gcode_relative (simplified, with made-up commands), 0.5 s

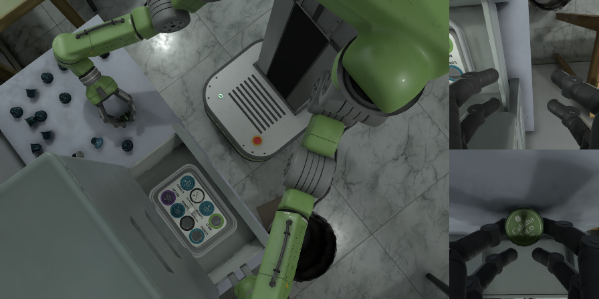R 483 -162 17, 3 82 -58, -100 3 -1, 25, tips 19 -20 147, 18 21 147, -18 16 146, -18 -16 146. L 492 424 186, 10 -1 -99, 12 99 0, 54, tips 19 35 146, 18 -35 146, -18 -35 147, -18 35 146. Base. Camera 371 177 1230, -5 -6 -100, -78 63 0

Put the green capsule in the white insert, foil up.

T1 G91 G1 X-0.2 Y0.2 Z11.1 A-0.2 B0.2 C-0.2 S7.3
T1 M100 (thumb) 0.0 5.7 -1.4
T1 M100 (index) 0.0 -8.0 -2.4
T1 M100 (middle) 0.0 -4.5 -2.0
T1 M100 (ring) 0.0 4.5 -2.0
T2 G91 G1 X0.0 Y0.0 Z0.0 A0.0 B0.0 C0.0 S54.2
